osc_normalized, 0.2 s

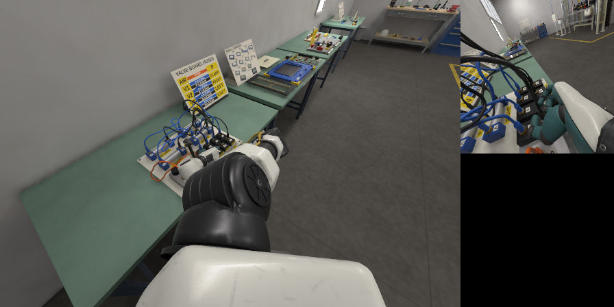R 159 -612 88, 36 -75 -56, -90 -43 0, 11, tips 18 29 106, 18 65 107, 6 44 74, -10 40 66, -22 38 60. Base. Head -85 49. Camera -4 -84 680, 6 -65 -76, -100 -9 0

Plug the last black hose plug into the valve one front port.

[0.000, 0.000, 0.000, 0.000, 0.000, 0.000, 0.92, 0.000, 0.016, 0.000, 0.000, -0.016, 0.000, 0.000, 0.000, 0.000, 0.000, 0.000, 0.000, 0.000, 0.000, 0.000, 0.000, 0.000, 0.000, 0.000, 0.000]
